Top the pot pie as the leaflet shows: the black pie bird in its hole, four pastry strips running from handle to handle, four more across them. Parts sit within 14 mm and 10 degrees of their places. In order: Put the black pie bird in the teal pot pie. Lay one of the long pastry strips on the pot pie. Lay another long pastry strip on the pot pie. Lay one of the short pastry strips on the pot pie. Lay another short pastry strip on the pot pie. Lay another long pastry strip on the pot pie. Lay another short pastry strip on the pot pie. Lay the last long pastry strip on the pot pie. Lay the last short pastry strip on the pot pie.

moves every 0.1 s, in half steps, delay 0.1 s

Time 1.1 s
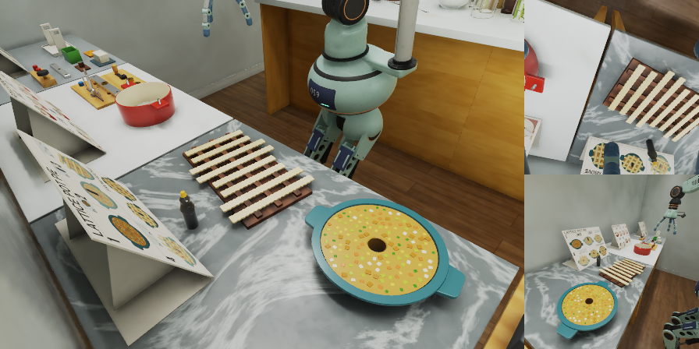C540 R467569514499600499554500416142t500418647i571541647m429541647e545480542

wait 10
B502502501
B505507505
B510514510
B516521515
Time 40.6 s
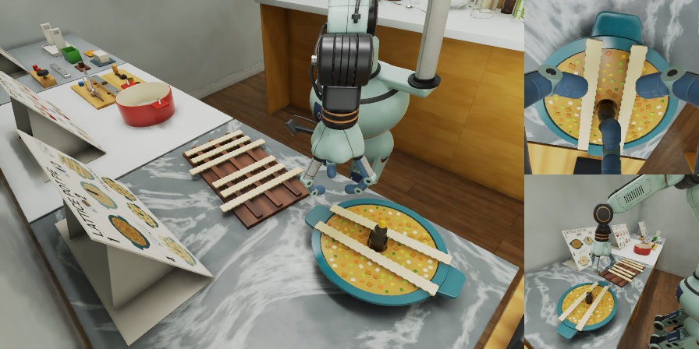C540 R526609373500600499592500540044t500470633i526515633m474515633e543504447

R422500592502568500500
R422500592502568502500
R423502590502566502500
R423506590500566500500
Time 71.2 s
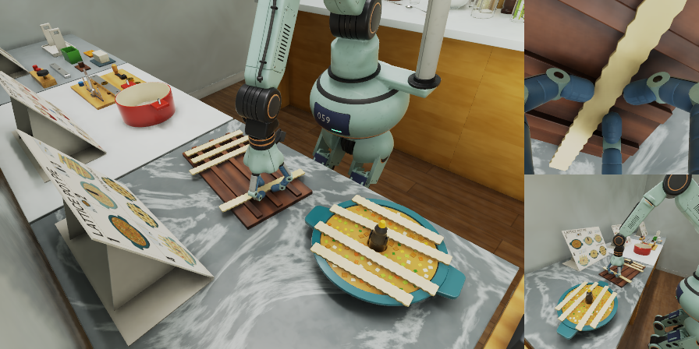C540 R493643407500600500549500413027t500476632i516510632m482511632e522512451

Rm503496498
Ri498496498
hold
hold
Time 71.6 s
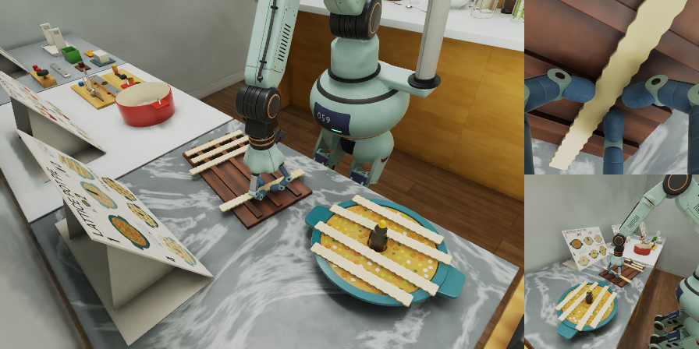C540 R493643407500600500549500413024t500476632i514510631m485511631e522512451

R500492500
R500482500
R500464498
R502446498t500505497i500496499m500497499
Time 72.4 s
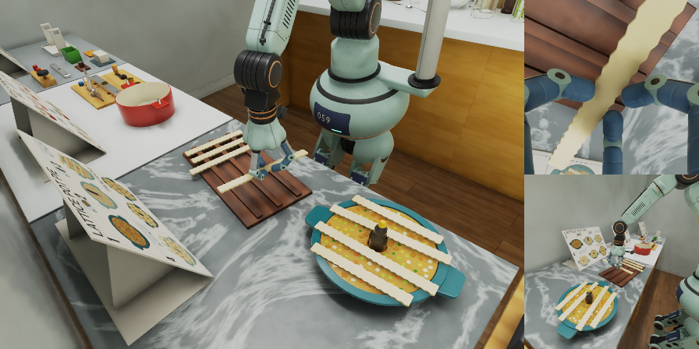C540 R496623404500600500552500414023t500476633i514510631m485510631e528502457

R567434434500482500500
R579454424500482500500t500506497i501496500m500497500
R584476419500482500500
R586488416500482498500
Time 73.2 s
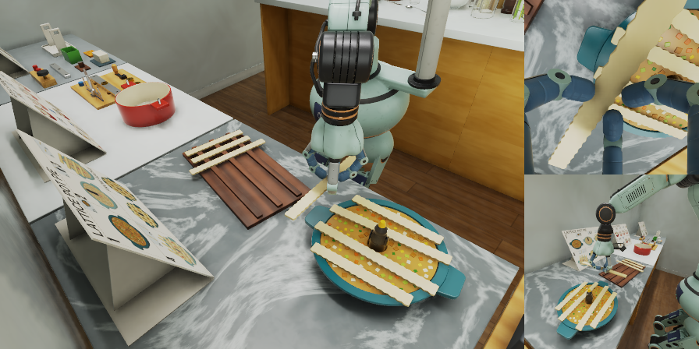C540 R528609374500600501572501430023t500476633i514510631m485510631e544504447

R557520446498492498500
R542526462t500506496m499497500
R522526477
R509520492
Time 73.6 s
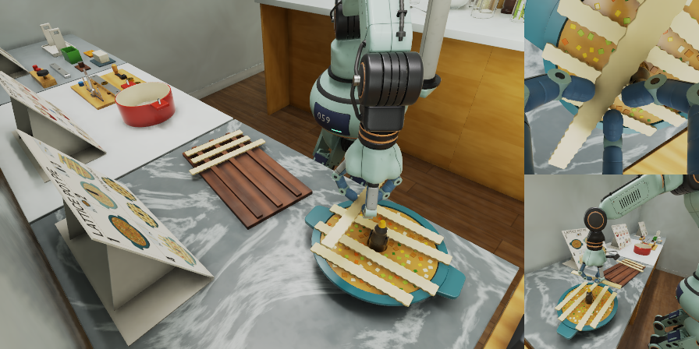C540 R541614362500600501576500435023t500476633i514510631m485510631e550512438

R502510500
hold
hold
hold
R498508500
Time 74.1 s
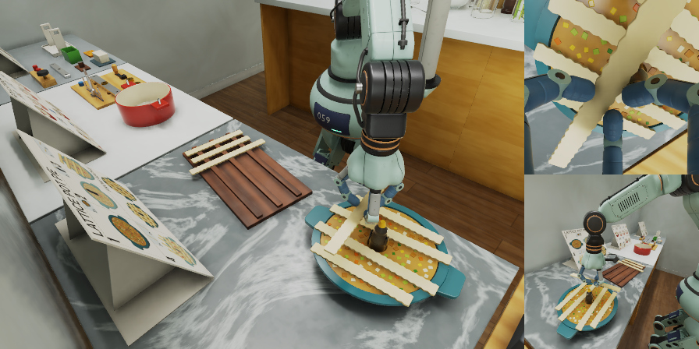C540 R542616360500600500576500435023t500476633i515510631m485510632e550513437

R498518500
R498534500
R498546500
R498550500
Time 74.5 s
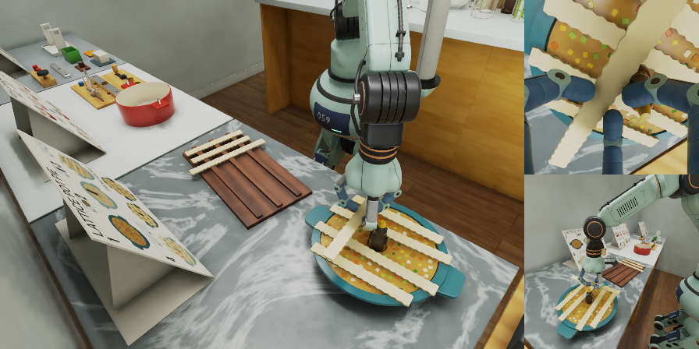C540 R542622360500600500576500435023t500476633i515510631m485510632e550515435

R500546500
R500536502
R500528502
R500520500m499496499
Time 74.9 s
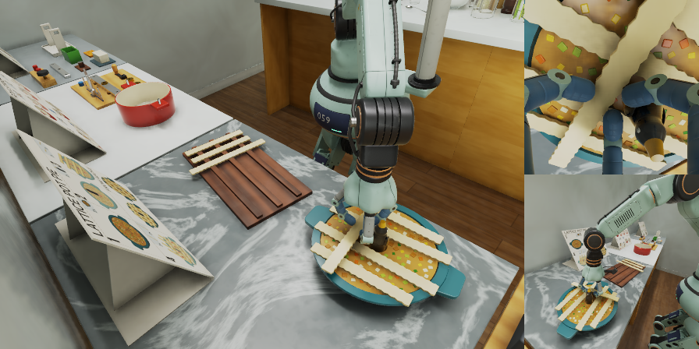C540 R542631361500600500576500435023t500476633i515510631m485510632e549520432

R500514500
hold
Rt500505497i501497499m499497499
Rt500502499i500499500m500499500
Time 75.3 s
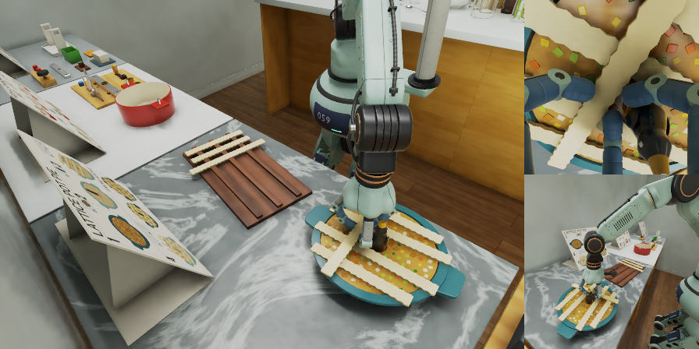C540 R542633361500600500576500435023t500476633i515510632m485510632e549521431

Rt500499500i501501500m499501500
Rt500497500i503502500m497502500
Rt500494500i505503500m495503500
Rt500493500i510505501m490505501
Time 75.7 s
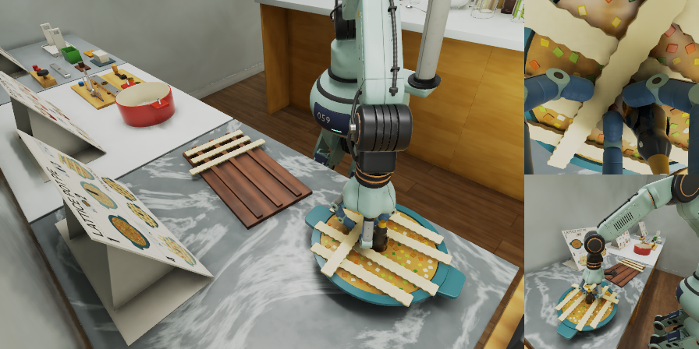C540 R542633361500600500576500435027t500474633i516511631m483511632e549521431

Rt500496500
hold
Ri503501500m497501500
R504500497
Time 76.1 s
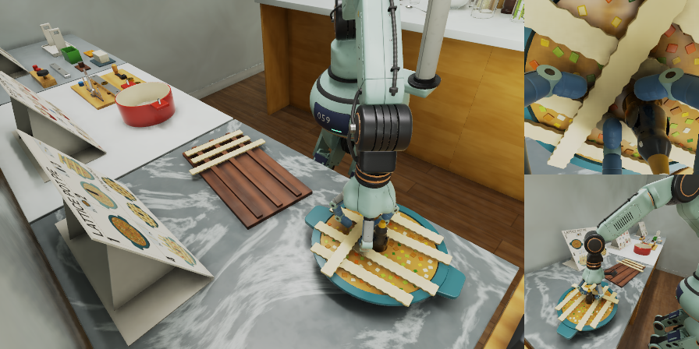C540 R542633361500600500576500435043t500469633i525515632m475515633e549521431

R507500495i501500500
R509502492
R510502490
R509500492
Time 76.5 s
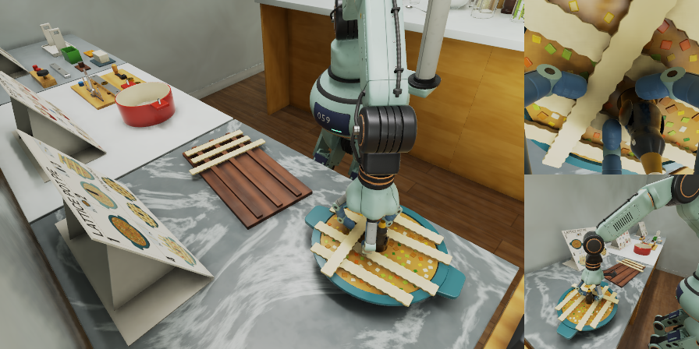C540 R543633359500600500576500435044t500469633i526515632m474515632e550522431

R507500495t500501500
hold
hold
hold
R500490500
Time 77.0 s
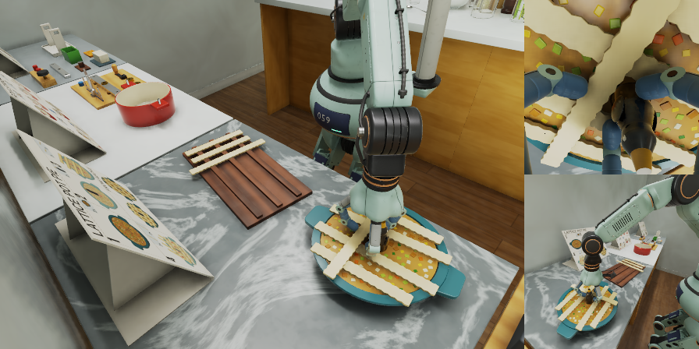C540 R544633358500600500576500435044t500470633i526515632m474515632e551523430

R500476500
R500452500
R498432502
R483420519
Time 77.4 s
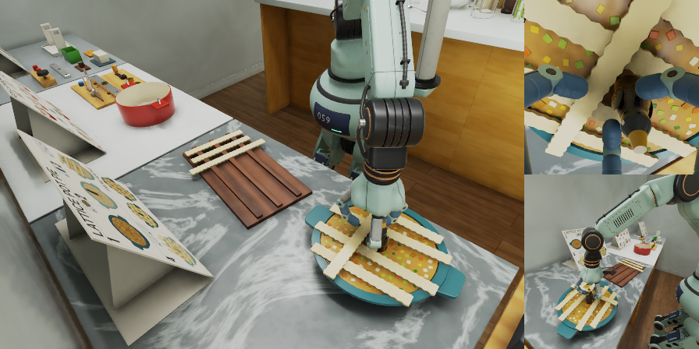C540 R544630358500600500576500435044t500470633i526515632m474515632e551520432

R465420539
R445440563500502500500
R432464582502504500500
R425480590502506500500
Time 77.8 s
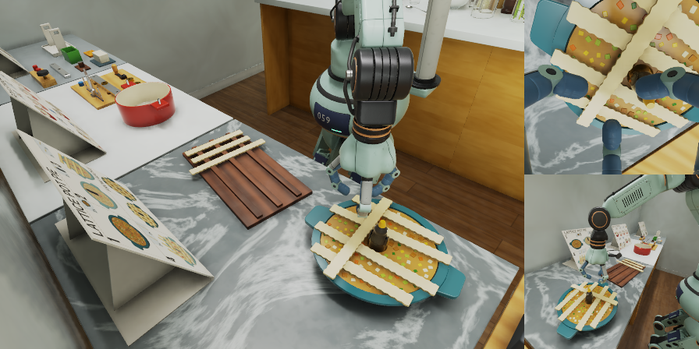C540 R537612367500600499576499435044t500470633i526515632m474515632e548508442

R423490590502508500500
R423496590502508500500
R424498592502508500500
R424498592502508502500
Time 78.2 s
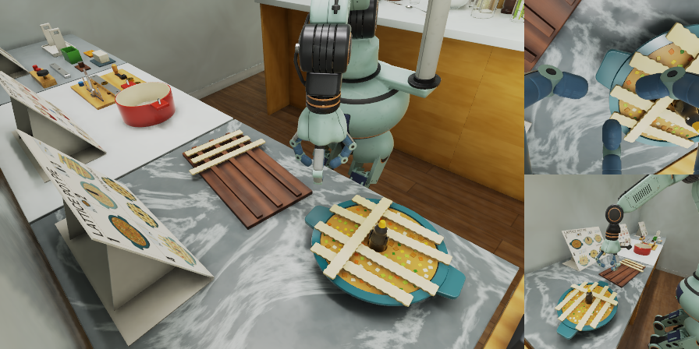C540 R523609384501600499573499431044t500470633i526515632m474515632e542498455

R424500592502508502500
R425500590500508500500
R423500590500508500500
R423500590502508502500
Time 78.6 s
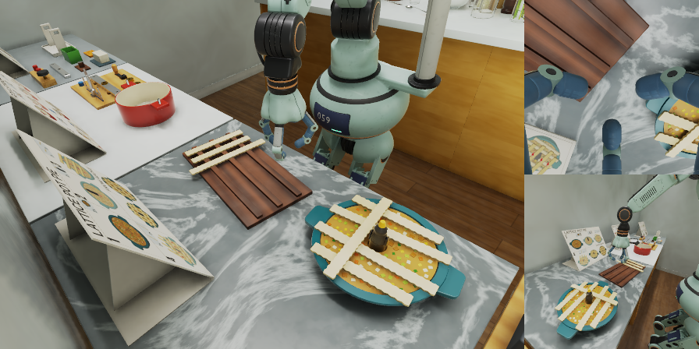C540 R504609406501600499568499427044t500470633i526515632m474515632e537493466

R425500590502508502500
R425500590502506502500
R424500592502508500500
R424504592502508500500
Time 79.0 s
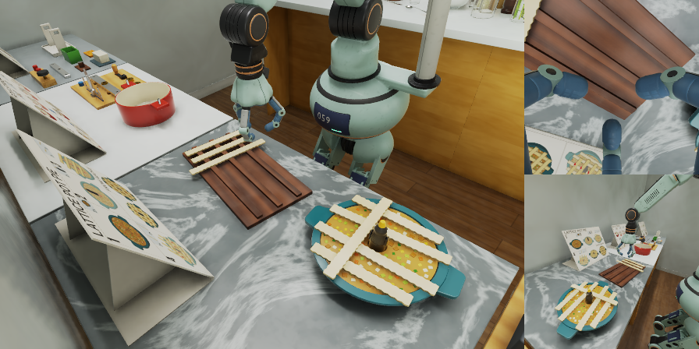C540 R487609426500600500564499423044t500470633i526515632m474515632e532490475

R423508590500508502500
R425516588500508502500
R429528587502508502500
R432546580502506502500
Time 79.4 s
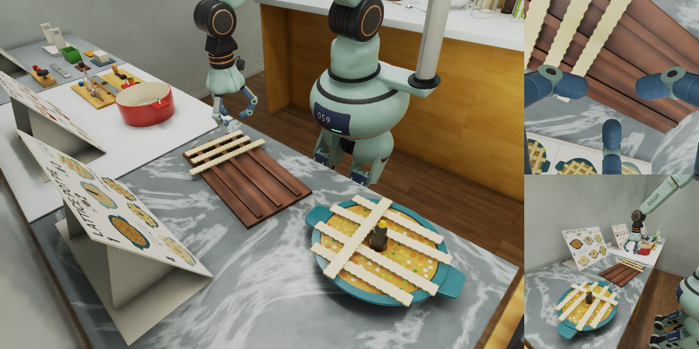C540 R471611446501600499559499419044t500470633i526515632m474515632e525491481

R438564571502506502500
R455578553
R470584534500502502500
R485574517
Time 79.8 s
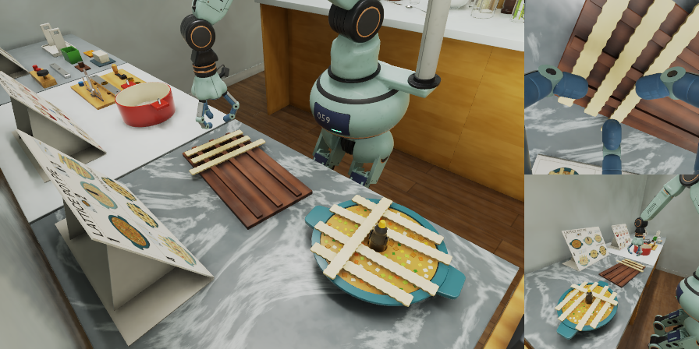C540 R458624462501600500555500417044t500470633i526515632m474515632e513498483

R495560507
R500542502
R502526500
R500512500
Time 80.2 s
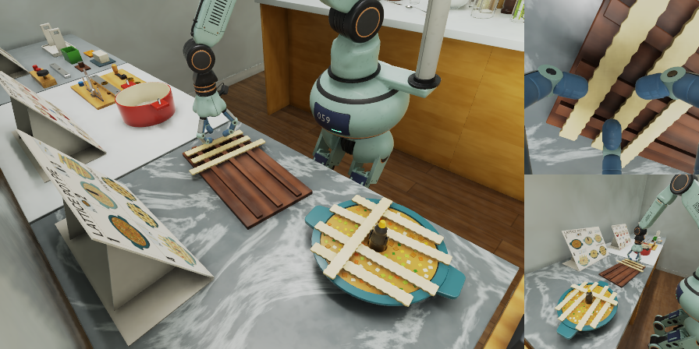C540 R456637464500600500555500417044t500470633i526515632m474515632e505505481

R500504500
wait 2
R500502500
R500506500
R498510500
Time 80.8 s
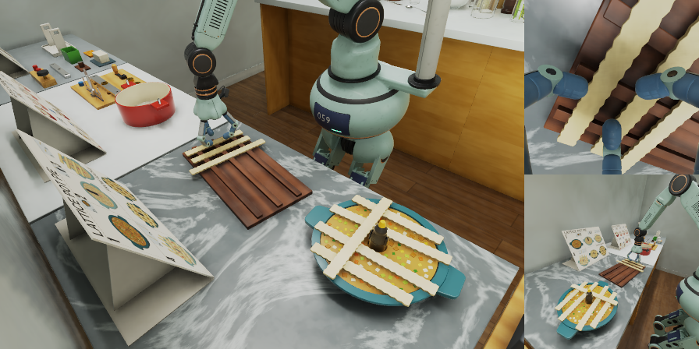C540 R456639464500600500555500417044t500470633i526515632m474515632e504506481

R498512498
R498512500
R498510500
R500508500
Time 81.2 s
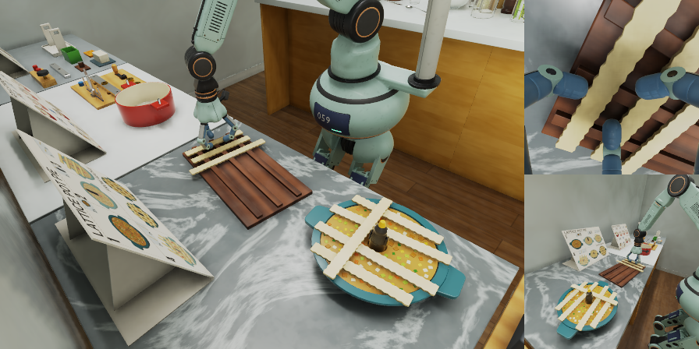C540 R455641464500600500555500417044t500470633i526515632m474515632e502508480

R500508500
R500510500
R500510500
R500508500
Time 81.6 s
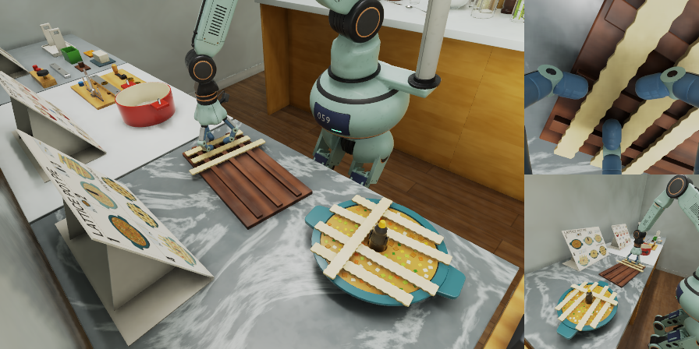C540 R455643464500600500555500417044t500470633i526515632m474515632e501509480

R500500500
Rt500499501
hold
hold
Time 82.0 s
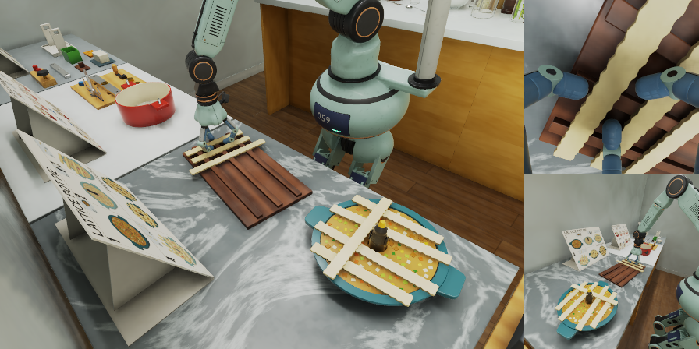C540 R455644464500600500555500417044t500470632i526515632m474515632e501509480

R500500500
hold
Rt500499501
R500498500500498498500
R500496500t500505500i496497500m504497500
Rt500506500
hold
Rt500504500i496498500m504498500
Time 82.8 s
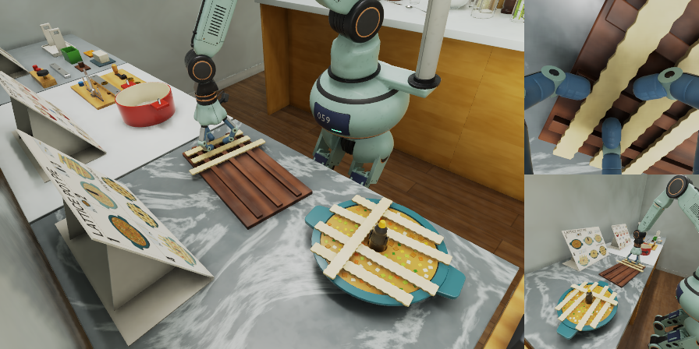C540 R455643464501600500556500417038t500473633i523513632m476514632e501509480

Rt500503500i496498500m504498500
Rt500503500i496498500m504498500
Rt500498500i496497500m504498500
Ri496497500m499500500
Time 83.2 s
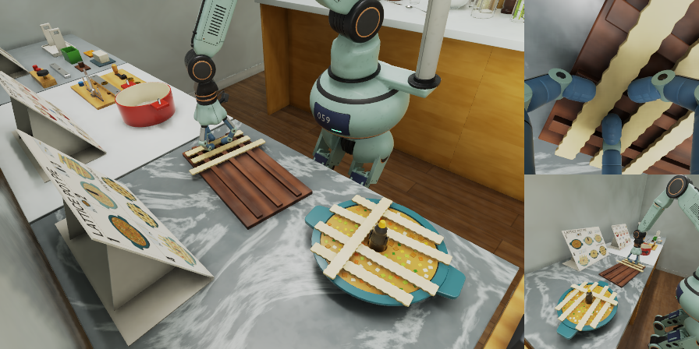C540 R455643464501600500556500417030t500477633i520512633m480512633e501509480

Ri496497500m499500500
Rt500503499i499499499m502498499
Rt500506498i498498497m506497497
Ri497498497m507496497
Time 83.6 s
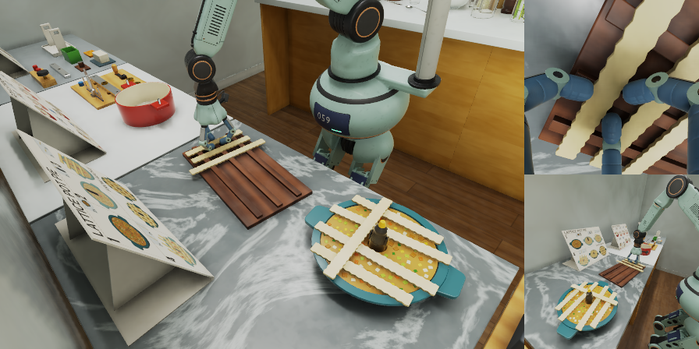C540 R455643464501600500556500417028t500475633i516510633m481511633e501509480

Ri497497498
Rm502496498
Ri499496499m500496499
hold
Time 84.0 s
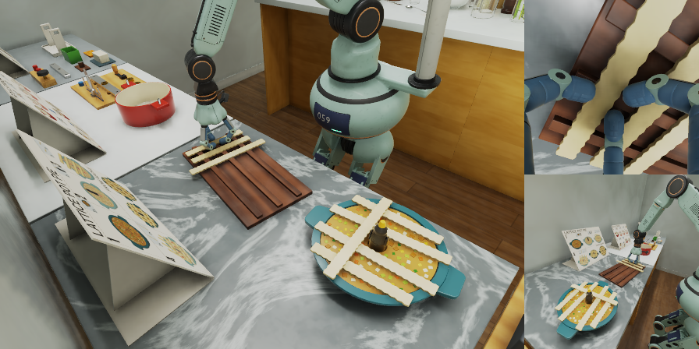C540 R455643464501600500556500417024t500477633i515511632m486511631e501509480

hold
R500492500
R500482500
R500462500
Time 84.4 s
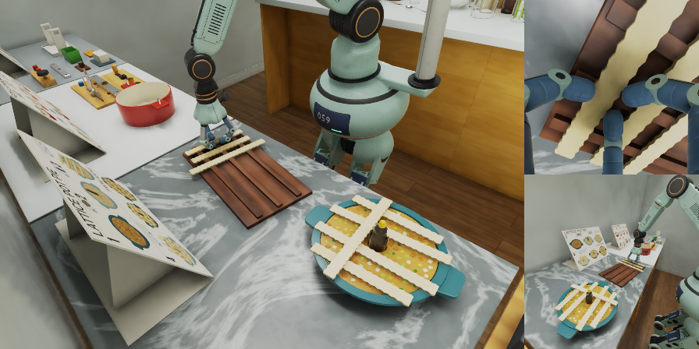C540 R455642464501600500556500417023t500476633i515510632m485510631e502509480

R502444498500502500500t500505497i497497498m503497498
R508424490500510500500
R517410481500520500500
R528412464502538500500
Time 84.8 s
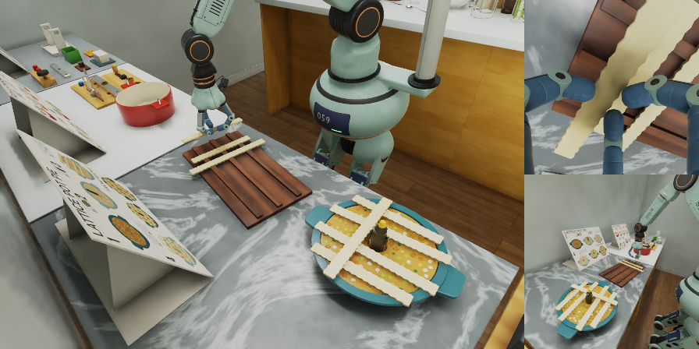C540 R457628463500600500551500414022t500476633i513510631m486510631e508502482

R539424450502556500500
R547442438500566500500
R550456433500568500500
R556470430500570498500
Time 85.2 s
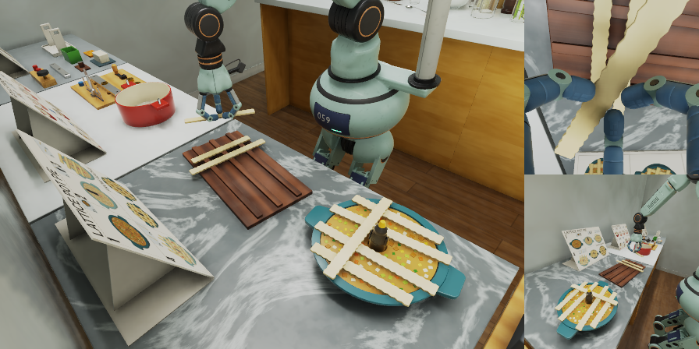C540 R466613451500600500511500401022t500476633i513510631m486510631e521493482

R558482430500570498500
R558490428500568500500
R557494426500568500500
R559498426500570498500
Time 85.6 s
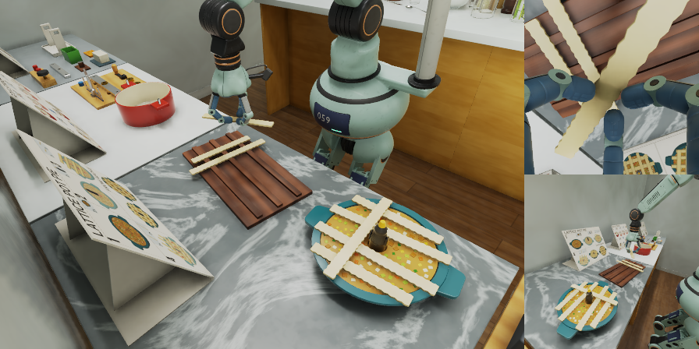C540 R478609436500600500460500408022t500476633i513510631m486510631e529490479

R560500428500570500500
R560500428500570500500
R557500426498568500500
R557500426498568500500
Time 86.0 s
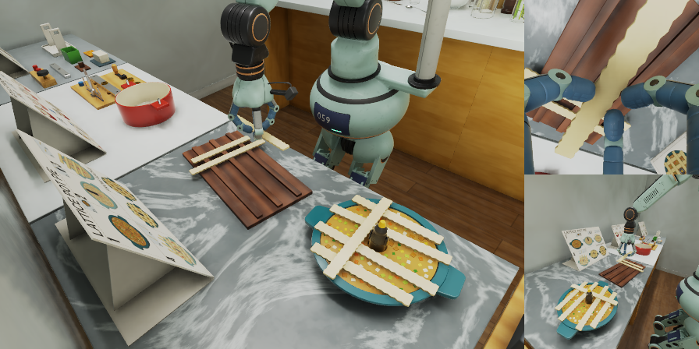C540 R491608420500600501419500441022t500476633i513510631m486510631e533491473

R559500426498570500500
R560500428500570500500
R560500428500570498500
R559502426498570500500
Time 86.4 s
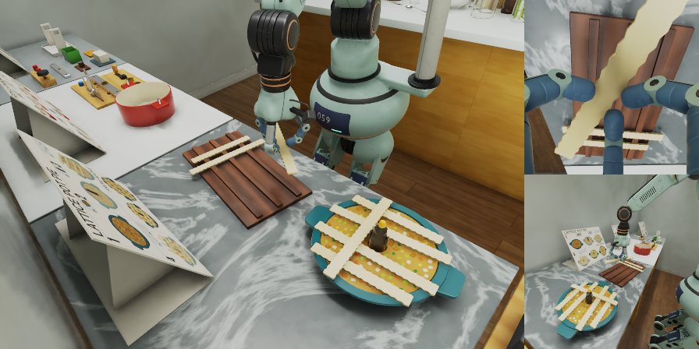C540 R505608403500600501401500489022t500476633i513510631m487510631e536493465

R558502428498568500500
R559502426498570500500
R561506425500568500500
R561510425500556500500
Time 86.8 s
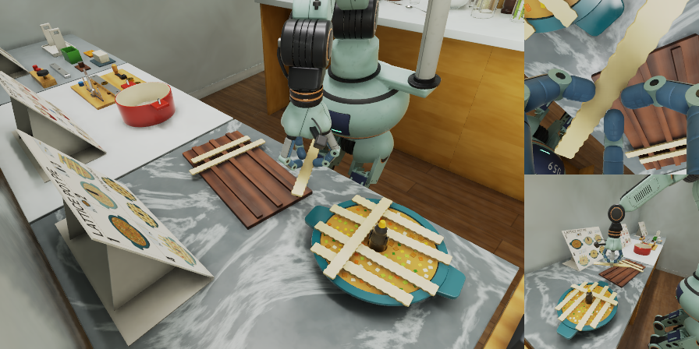C540 R518609387500600500409500540022t500476633i513510631m487510631e540498456

R561514425498544500500
R551520437498526500500
R536524454498510500500
R519522474
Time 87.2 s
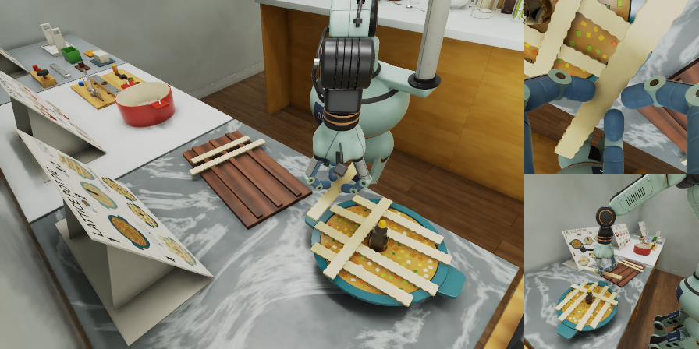C540 R530612372500600501423500564022t500476633i513510631m487510631e545505446

R508518488
R502512498
hold
hold
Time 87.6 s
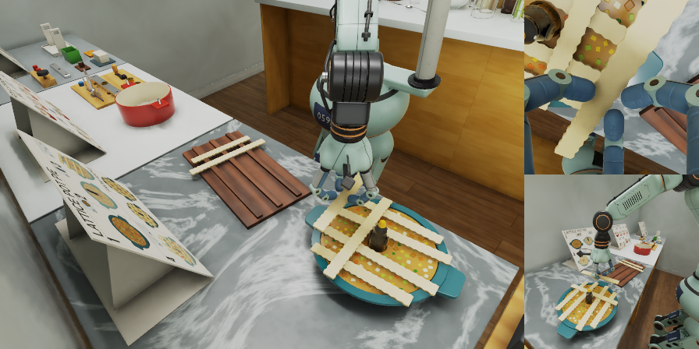C540 R531616370500600500423500564022t500476633i513510631m487510631e545508443

R500500500500502498500
hold
R500500500500500500500
hold
R500506500
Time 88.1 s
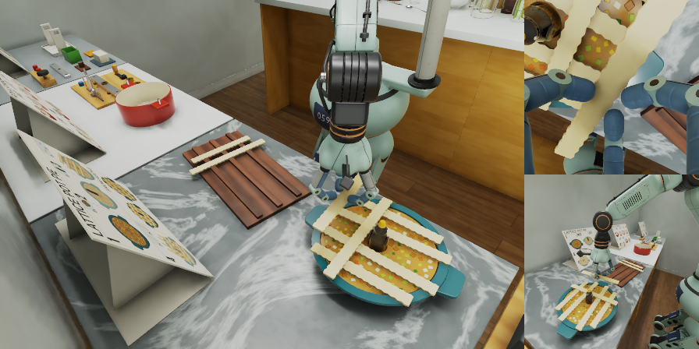C540 R531616370501600500424501565022t500476633i513510631m487510631e545508443

R500518500
R498534498
R497546496
R499550496
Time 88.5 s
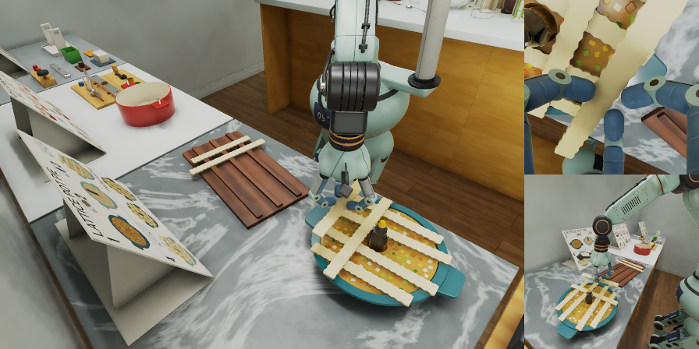C540 R531621370501600500424500565022t500476633i513510631m487510631e545510441

R500546500
R500538500
R500530500
R500520500
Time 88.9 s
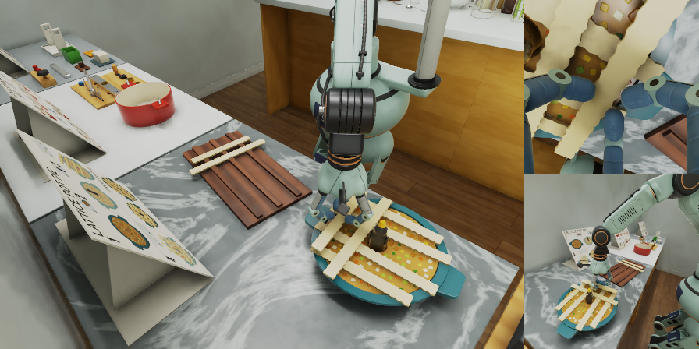C540 R531631369501600500424500565022t500476633i513510631m487510631e544515437

R500512502
R500506500
R500502500i499497498
Rt500502498i502499499m498499499
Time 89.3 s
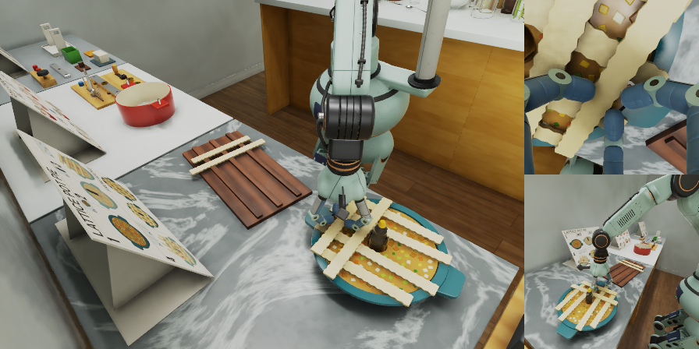C540 R531633369501600500424500565022t500476633i513510631m487510631e544516436

Rt500497500i509502501m492502501
Rt500494500i513505502m488505502
Rt500493500i512505502m488505502
Rm493504501
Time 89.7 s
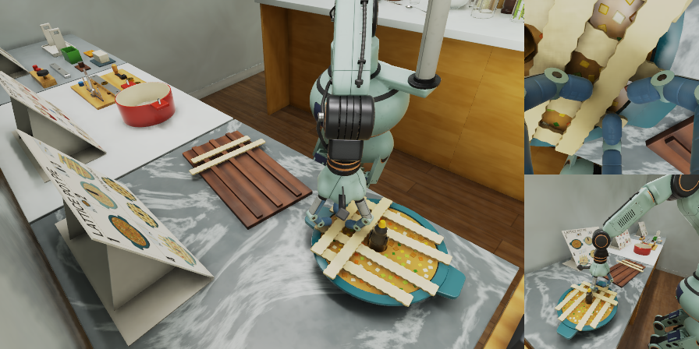C540 R531633369501600500424501565035t500473633i522513632m479513632e544516436

Rt500498500
hold
hold
R500490500
R500476500
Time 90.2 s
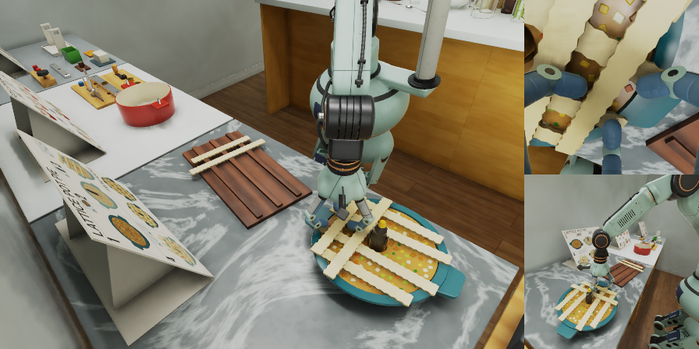C540 R531633369501600500424501565045t500469633i527515633m474515632e544516436

R497454505
R490434512
R470424534
R452428556
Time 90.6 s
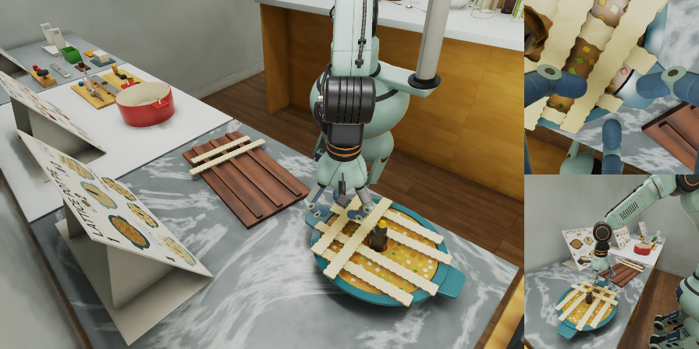C540 R530623371501600500424501565045t500469633i527515633m474515632e544511440

R437444573502504500500
R428462583502508500500
R427478587502510500500
R425488590502510500500
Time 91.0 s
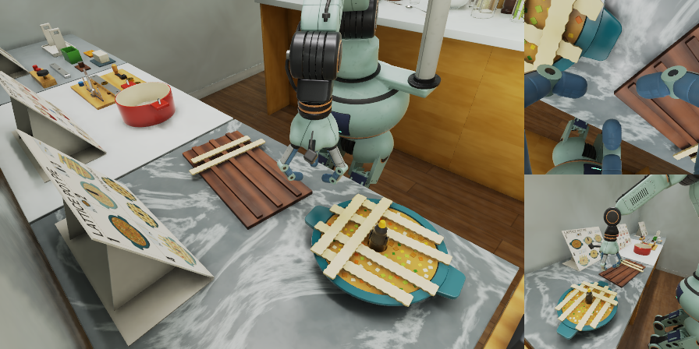C540 R517611386501600499426501567045t500469633i527515633m474515632e540500454

R425494590500510500500
R424498592500510502500
R424500592502510502500
R424502592502510500500
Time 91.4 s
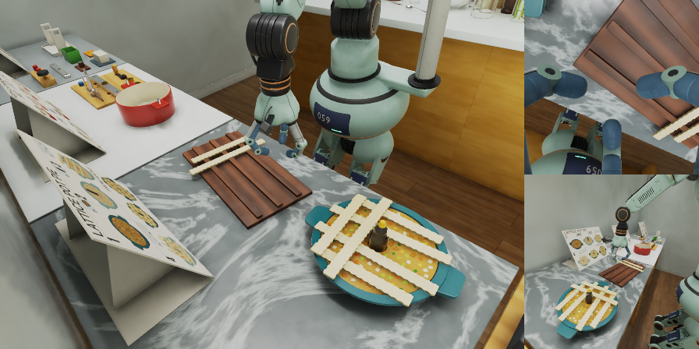C540 R501609405501600499431501572045t500469633i527515633m474515632e535494465

R423504590502512500500
R425508590502510502500
R427516589502510502500
R429528587500510502500
